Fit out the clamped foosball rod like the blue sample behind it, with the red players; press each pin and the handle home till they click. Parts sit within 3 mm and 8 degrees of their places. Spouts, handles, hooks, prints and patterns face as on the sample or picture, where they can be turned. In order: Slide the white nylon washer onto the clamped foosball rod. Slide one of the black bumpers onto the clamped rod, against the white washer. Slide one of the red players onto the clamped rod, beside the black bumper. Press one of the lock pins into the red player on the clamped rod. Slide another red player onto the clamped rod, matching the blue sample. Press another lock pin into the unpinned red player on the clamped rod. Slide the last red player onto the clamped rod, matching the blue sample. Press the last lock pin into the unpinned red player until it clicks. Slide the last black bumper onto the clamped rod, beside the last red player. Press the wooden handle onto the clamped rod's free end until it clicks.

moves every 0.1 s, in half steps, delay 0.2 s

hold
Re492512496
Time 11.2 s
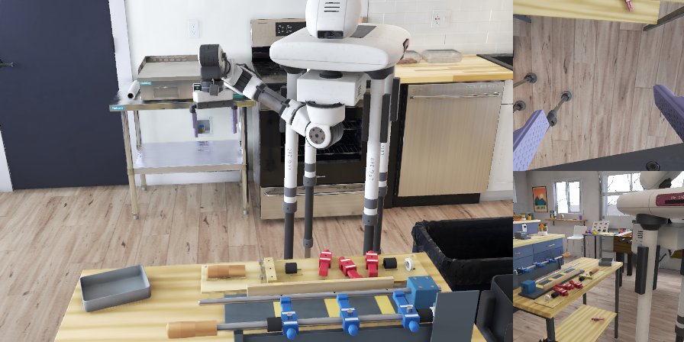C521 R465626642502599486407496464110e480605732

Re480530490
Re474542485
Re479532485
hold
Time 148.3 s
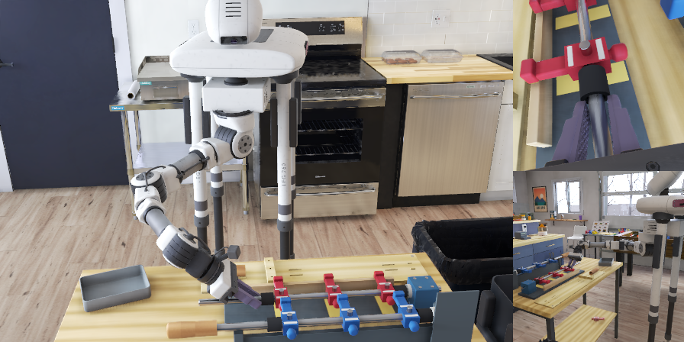C521 R497694526575566506508500400020e419655606

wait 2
R506494501500498497528
R503484500
R498476504
R494468512500500500500
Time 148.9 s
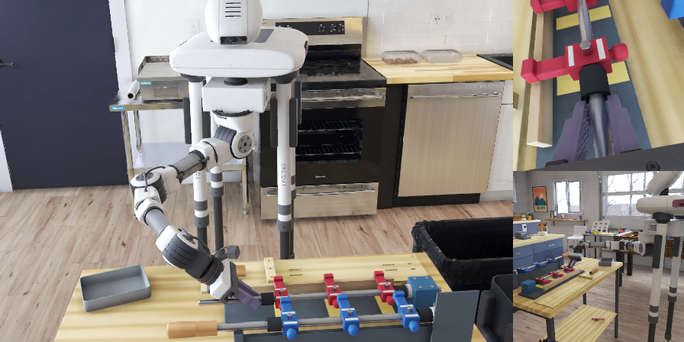C521 R497693526576565506509500400020e419655606

R486466525
R480466540
R476474558
R473484575
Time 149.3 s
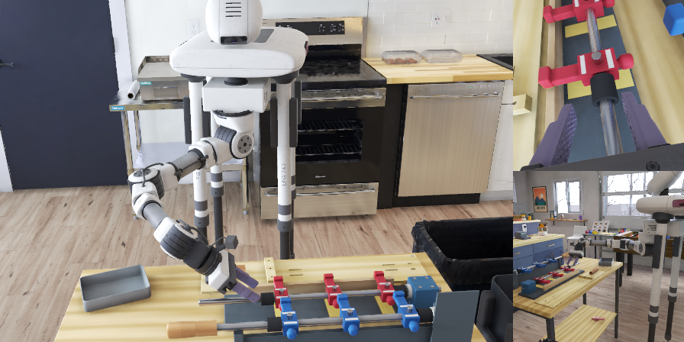C521 R496688529576565506509499400048e416653609

R470496587
R469506593502500499500e443502582
R472512593e451506581
R474514589
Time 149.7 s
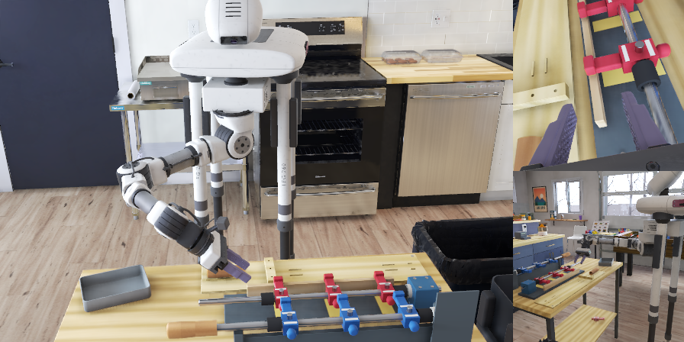C521 R490684544576565506508499400048e405653621

R476516575
R480514560
R486512542
R491508529
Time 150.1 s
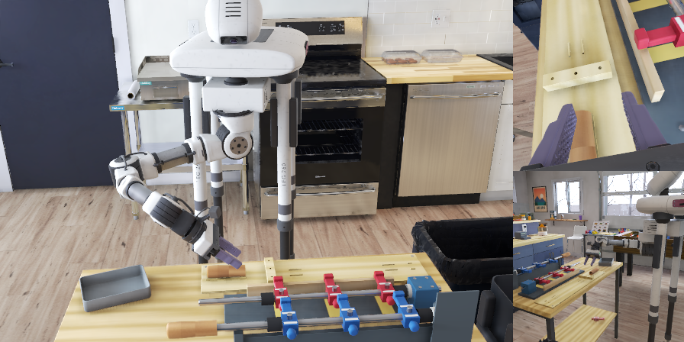C521 R483687564576565506508500400048e394655641

R496504515
R498502504500500500500
hold
hold
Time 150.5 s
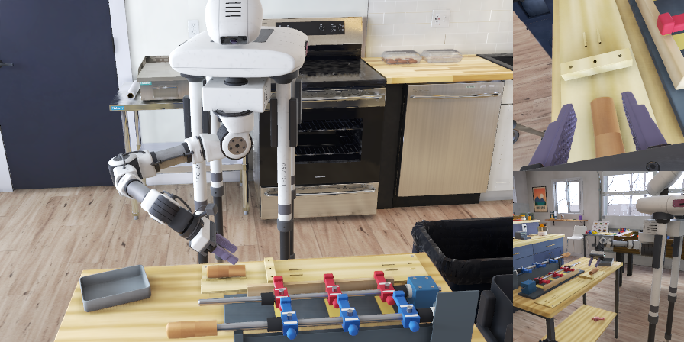C521 R482689569576565506508500400048e393656645

hold
R500508500
R500520500
R500532500
R500540500
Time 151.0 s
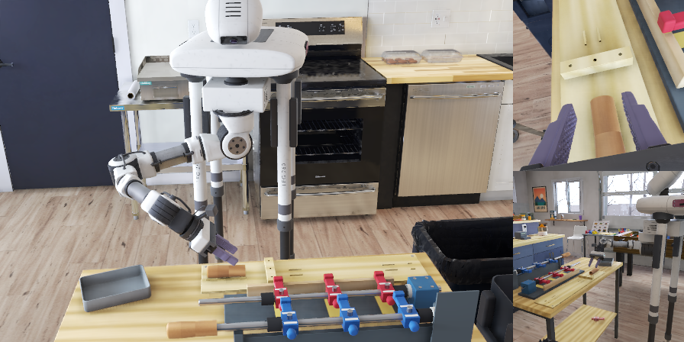C521 R482690569576565506508500400048e393656645

R499540498
R499536498
R500526500
R500514500
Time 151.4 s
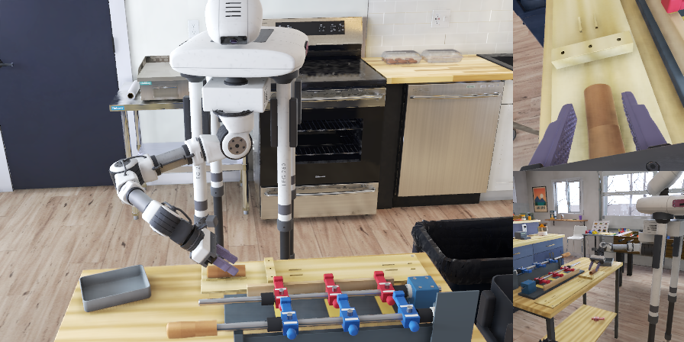C521 R481699569576565506508500400048e394661645

hold
hold
R500500500
hold
hold
R500500500500500500475
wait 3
